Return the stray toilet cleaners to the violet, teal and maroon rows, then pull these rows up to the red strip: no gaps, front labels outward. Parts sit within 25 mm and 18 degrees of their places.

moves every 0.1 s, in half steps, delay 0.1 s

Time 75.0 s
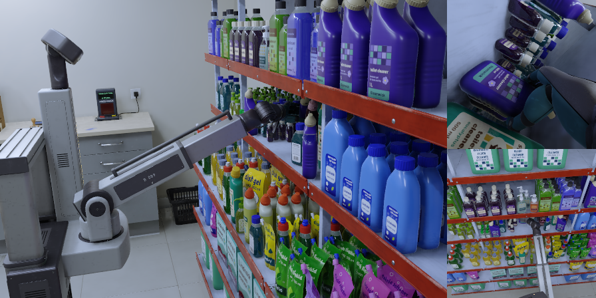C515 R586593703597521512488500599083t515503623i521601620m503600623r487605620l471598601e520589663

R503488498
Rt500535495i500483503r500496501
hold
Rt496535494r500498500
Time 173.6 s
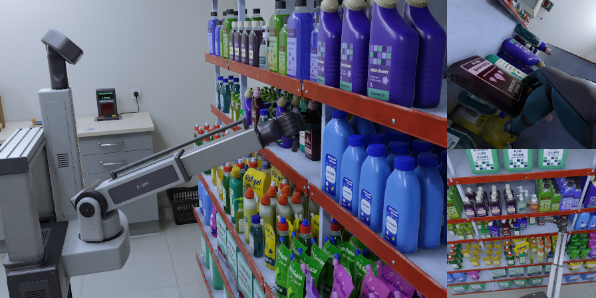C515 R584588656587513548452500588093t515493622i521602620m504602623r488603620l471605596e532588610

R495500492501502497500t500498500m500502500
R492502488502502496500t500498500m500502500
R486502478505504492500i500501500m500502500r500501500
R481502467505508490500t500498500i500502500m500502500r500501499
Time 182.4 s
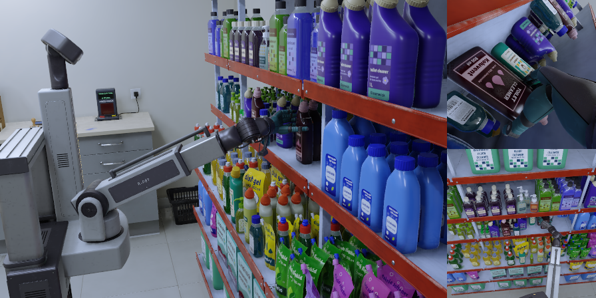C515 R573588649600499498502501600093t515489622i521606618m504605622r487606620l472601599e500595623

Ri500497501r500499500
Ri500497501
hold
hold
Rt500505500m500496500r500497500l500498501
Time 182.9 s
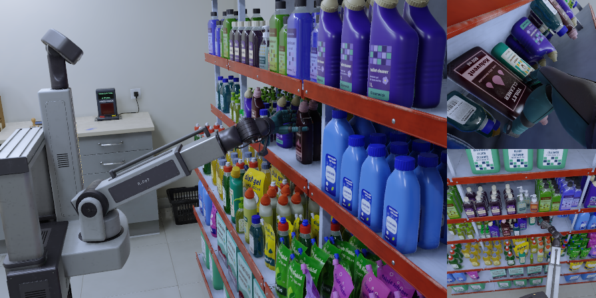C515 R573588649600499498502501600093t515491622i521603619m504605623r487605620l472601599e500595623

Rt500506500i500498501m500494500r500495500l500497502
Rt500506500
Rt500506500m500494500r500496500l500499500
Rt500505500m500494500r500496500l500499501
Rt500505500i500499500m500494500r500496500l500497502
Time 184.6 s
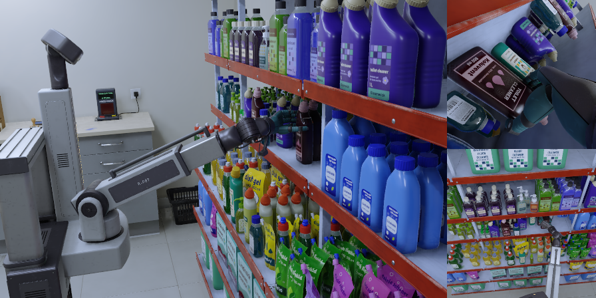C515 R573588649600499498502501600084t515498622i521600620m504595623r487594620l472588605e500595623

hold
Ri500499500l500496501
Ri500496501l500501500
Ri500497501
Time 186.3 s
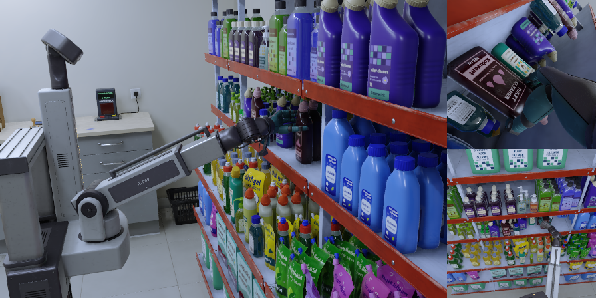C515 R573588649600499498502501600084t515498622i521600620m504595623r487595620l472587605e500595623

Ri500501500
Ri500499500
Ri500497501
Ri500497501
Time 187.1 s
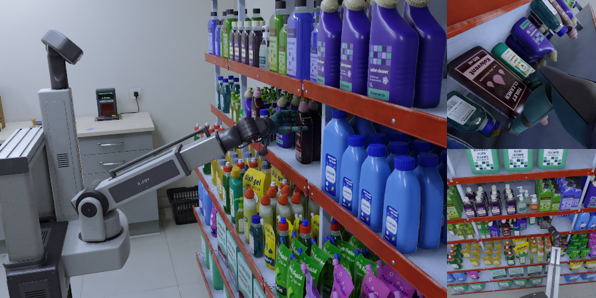C515 R573588649600499498502501600081t515500622i521597621m504595623r487595620l472589604e500595623

Rt502534496i500485502m500488500r500495501
R502498499m500487500r500494501l500499500
R502494499t502532496r501493501
R501494502i499485502r501494501
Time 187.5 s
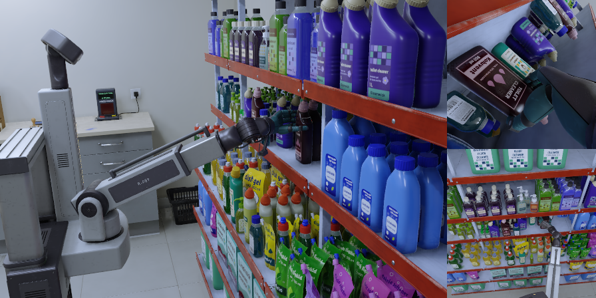C515 R573588649600499498502502600077t516503622i521596621m504595623r487594620l472591603e500595623

R496496505t500532496l500503499
R494500506t498532496l500506498
R498504504r500496500l500503499
R500506500
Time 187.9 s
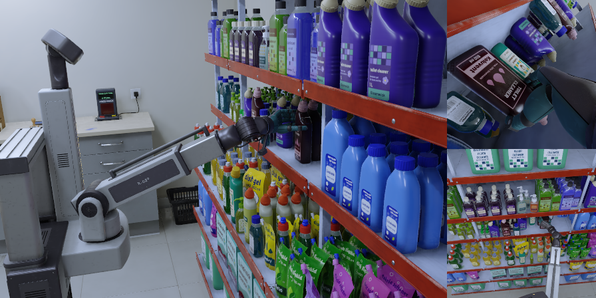C515 R573588650600499498502502600077t516503623i521596621m504595623r488594620l472595602e499595624

hold
Rt500516499i500492501m501493500r500498500
Rt501500500i501500500m501500500r500499500l500501500
Rt501499500r500500501
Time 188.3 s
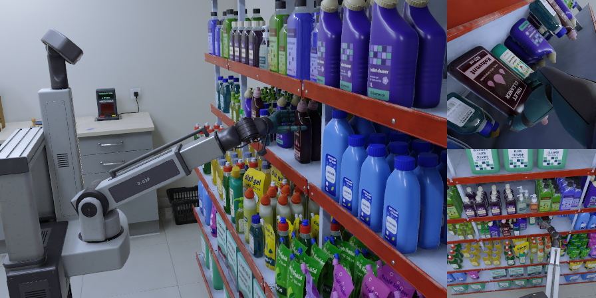C515 R572588650600499498502501600079t515502622i521596621m504596623r487595619l472594602e499595624

R502502499i500501499m500501500r501500501l500502499
Rt501500500r501501500
Rt501499500i500501499m500501500l500502499
Rt501495500i500506497m500505500r500504500l500504498
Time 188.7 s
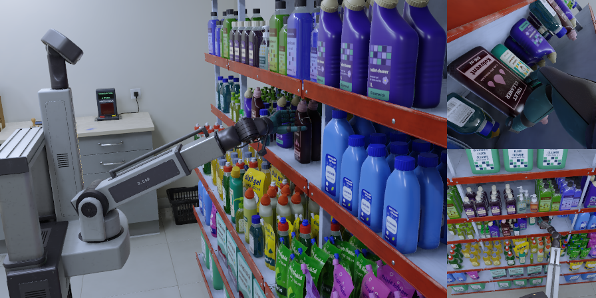C515 R572588650600499498502501600082t516501622i521598620m504598623r488597620l472596601e499595624

Rt500490500i500513494m500508500r500505501l500505497
Rt499491500m500508500r500505501
Ri500507497m500503500r500503500
Ri500502500r500503499
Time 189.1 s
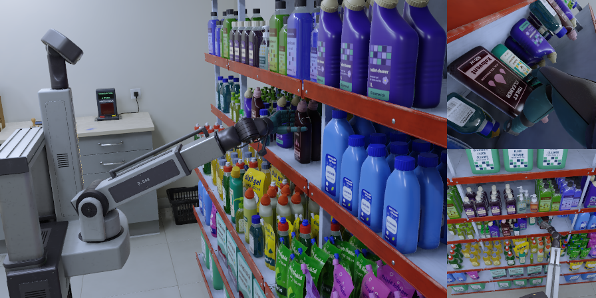C515 R572588650600499498502501600093t516492622i521610614m504606623r488603620l472601599e499595623

Ri500500501
Ri500499501m500499500
Ri500498501
Ri500497501
R493498497500496500500i500497502
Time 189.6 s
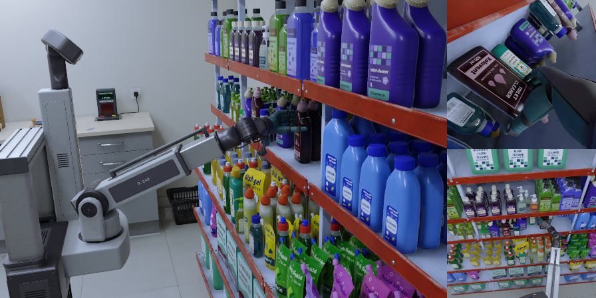C515 R572588650600499498502501600093t515490622i521610615m504605623r487605619l472601598e499595624

R477494494501488502500i500497502
R466490488500482504500t500501499i501499501m500499500r500499500l500499500
R466488481499480506500i501496502
R475488476500482507500t500504499i500495502m500496500r500497500l500498501
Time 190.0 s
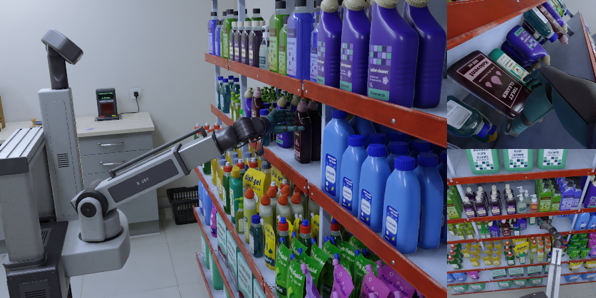C515 R566586648600502510490502600093t515491622i521606618m504604623r487604619l472600599e497593617

R486492475500488507500t500502500r500497500l500500501
R495494477498492508500t500503500i500497501m500495500r500495500l500498502
R498494478498494508500t499503501l499500500
R500494478500494507500t499506500i500496501m500494500r500495500l500498501
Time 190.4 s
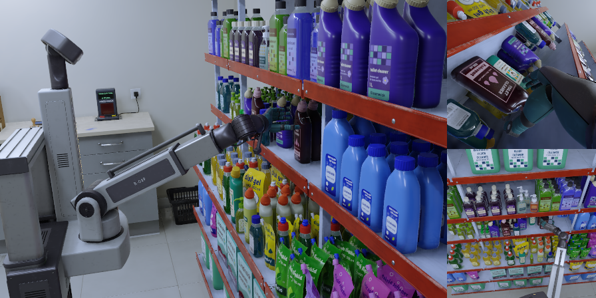C515 R563585643598508517483502599090t515495622i521601619m504599623r488599620l472599600e497589610

R501496480501494509500i500493502m500496500l500497502
R505496478499496510500t500504500i500494502m500494500r500495500
R506496480498496508500t500504500r500496500
R509496480498498508500t500505500m500494500r500495500l500497501
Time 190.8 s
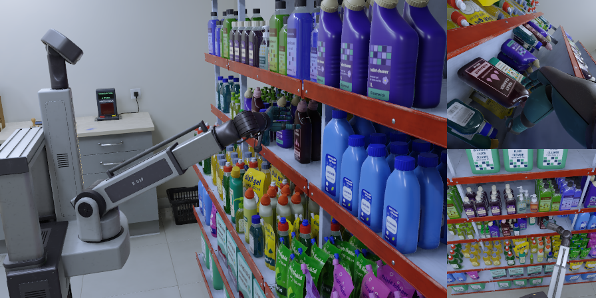C515 R563584639597513520479501598079t515500622i521595621m504594623r488594620l472596601e500585605

R511494476498498508500i500497501r500496500l500496502
R514494477498498508500t500504500i500494501m500495500r500495500l500494502
R515496479499498510500t500503500i500492501r500496500l500494502
R516498480498498511500t500503500i500491501m500495500r500495500l500493502
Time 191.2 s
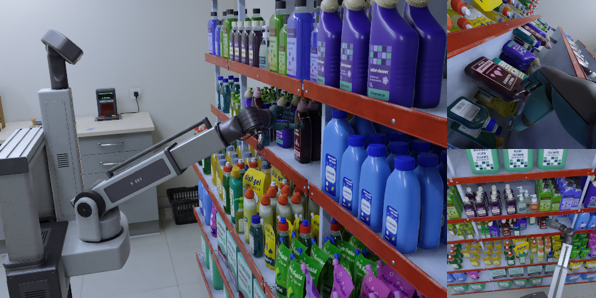C515 R565583634596520522477501597069t515505622i521591622m504588623r488589620l472591603e504581600

R519496481498498508500t500503500r500496500
R520496483498500508500t500505500i500494500m500495500r500495500l500497501
R521500484498500508500t500503500m500496500r500496500l501497501
R523500488497500507500t500503500i500496500m500495500r500495500l500497501
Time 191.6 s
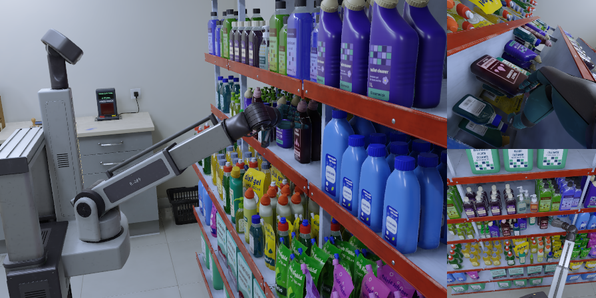C515 R569583630594527523477500597058t515510622i521582623m504583623r488584620l472585605e509578596

R526500488499500506500t500503500i500497500l500496501
R537502490500502507500t500504500i500497500m500497500r500496500l500496501
R554504491498506508500t500504500m500498500r500498500l500501500
R571506499499508506500t500504500l500499500
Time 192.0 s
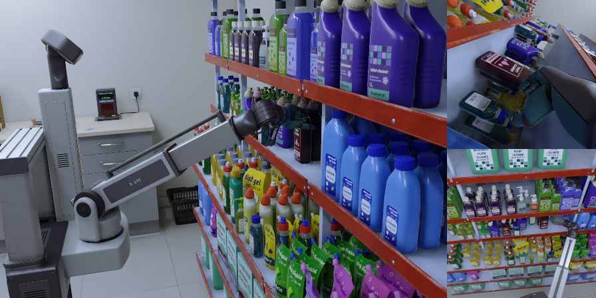C515 R578583627592533520478500598049t515514622i521578623m504578623r488578620l472581606e518575595

R580510510501508502500i500498500l500499500
R579512518502510499500t501511498i500493499m500497499
R567510523502510499500t500501500i499500500m500499500l500503500
R544506519502506499500t500504499i500498500m500499500l500500501
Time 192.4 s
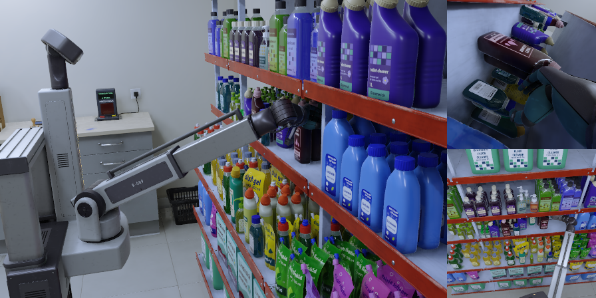C515 R595585630593534515485499599038t516522621i521574622m504576622r488578620l472581606e532577600

R517504508t499496501i500504501m500501501l501497501
R504500502l500497501
Ri500502500l500499500
R500500500
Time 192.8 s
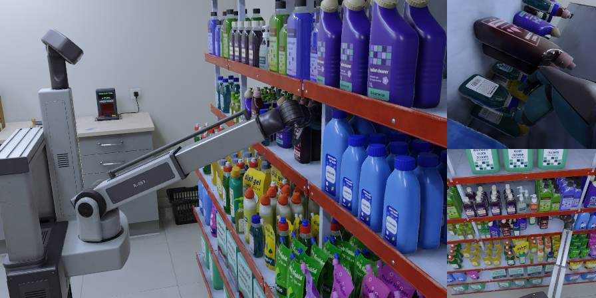C515 R597586632593533514486499599044t515518622i521577623m504577623r488578620l472579607e533577601

hold
hold
R499500498
hold
hold
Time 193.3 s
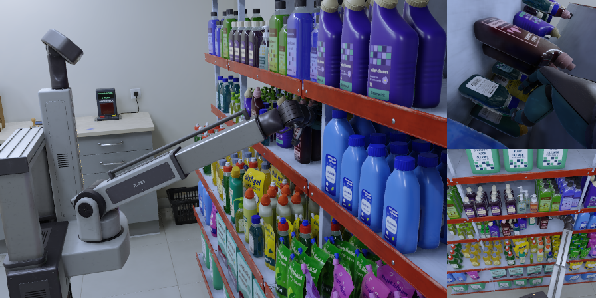C515 R596586631593533514486499599044t515518622i521577623m504577623r488578620l472580607e533577601

hold
R517502508499504498500
R534504516
R542504518500504500500
R542502513498504501500
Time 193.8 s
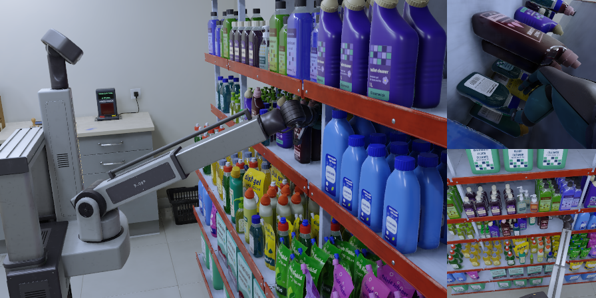C515 R602586634594532511488499599044t515518622i521577623m504577623r488578620l472580607e538578604

R537502509498504501500
R530502506499504503500
R517502501
hold
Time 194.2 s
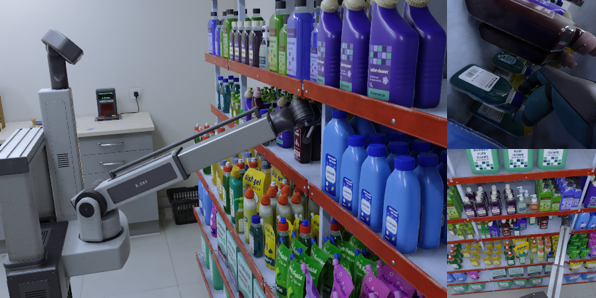C515 R609587635594534509490500600044t515518622i521577623m504577623r488578620l472580607e543577606

R500500500
Rt500504500i500497500m500496500r500496500l500497501
Rt500505500i500495500m500494500r500495500l500495501
Rt500505500i500495500r500495500
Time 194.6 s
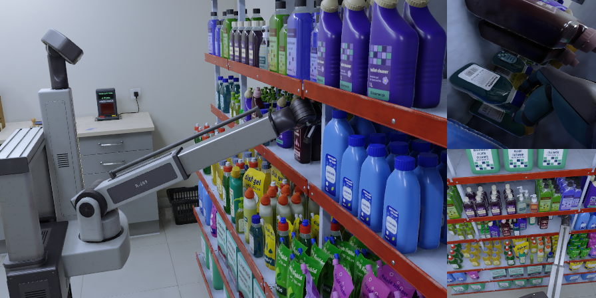C515 R609587635594534509491500600039t515520622i521575623m504574623r488575620l472577607e543577606

Rt500505500i500495500m500494500r500495500l500495500
Rt500504500i500495500m500494500r500494500l500495500
Rt500504500i500495500m500494500r500495500l500495500
R502500499t500500499i500498500m500499500r500494500l500493500
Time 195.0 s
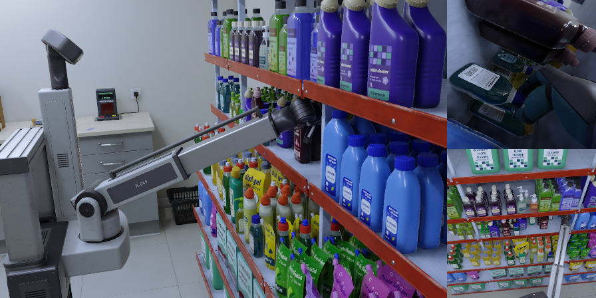C515 R609587635594534509491500600030t515524622i521570623m504569623r488570620l472571608e543577606

Rt501509498i500496500m500498499r500495500
Rt501517495i500493499m500496498
Rt502522493i500489498m500494498
R500496500t502520493i500488497m500493497
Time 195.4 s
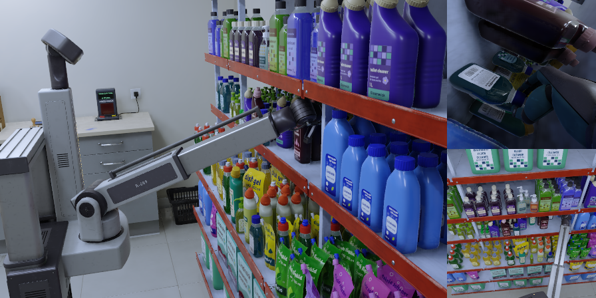C515 R609587635594534509491500600027t515527622i521569623m504569623r488564620l472565608e543577606

R500490500t502520493i499486497m500490497r500497500l500498500
R500488500
hold
hold
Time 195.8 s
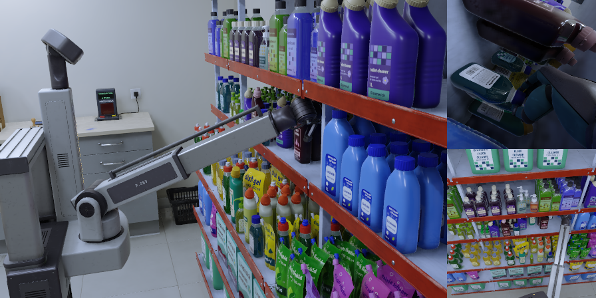C515 R609585635594534509491500600026t516527621i521569623m503568623r488561620l472564608e543576606

R500496500
hold
hold
R500500500t500520493i500486497
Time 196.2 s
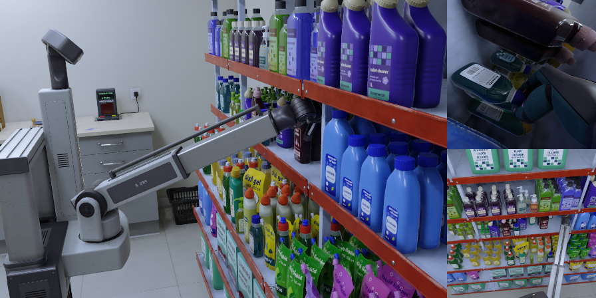C515 R609585635594534509491500600026t516527622i521569623m503568623r488561620l472564608e543575606

hold
B500499500
R499498503
R498498504 B501498500
